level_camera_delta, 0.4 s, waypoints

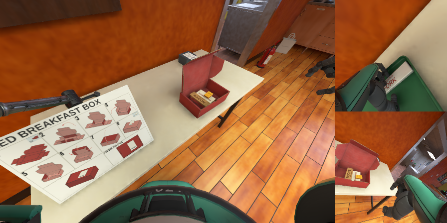R 467 218 288, -2 95 31, -10 -31 95, 32, tips 15 15 125, 15 79 125, 6 44 74, -10 40 66, -22 39 60. L -509 547 409, -15 98 -14, 67 0 -74, 32, tips 15 -14 108, 16 -78 108, 6 -44 74, -10 -40 66, -22 -39 60. Base. Head 0 48. Camera 1349, 0 79 62, 100 0 0

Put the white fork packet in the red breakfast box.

R500501501500500500499t500500500i500500500m500500500r500500500l500500500 L501502499499499500490t502492499i501506499m500500500r500500500l500500500 B500500500
